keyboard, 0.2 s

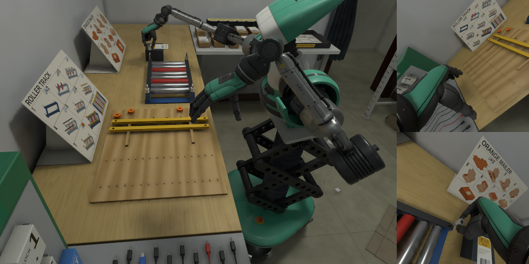R -257 573 1503, 0 100 1, -100 0 2, 6, tips 15 32 124, 16 60 125, 7 45 63, -10 43 56, -22 42 51. L 65 408 591, 0 100 0, 100 0 -5, 96, tips 15 12 123, 21 -106 124, 4 -106 125, -13 -107 122, -28 -104 102. Base. Camera 710, 3 62 78, 100 -4 0

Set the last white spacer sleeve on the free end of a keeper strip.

R> a1 f4 w1 x6
